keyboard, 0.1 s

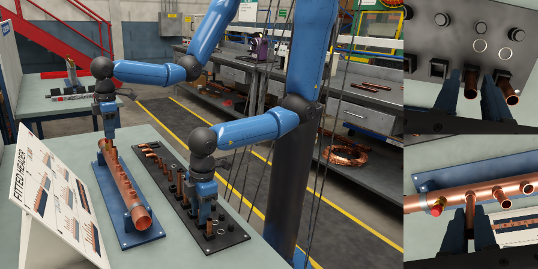R -309 391 927, 0 100 0, 46 0 -89, 15. L 8 519 665, 0 100 0, 46 0 -89, 32. Base. Camera 555, 1 38 92, 100 -2 0

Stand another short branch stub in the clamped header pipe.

R> f2 q3 x15
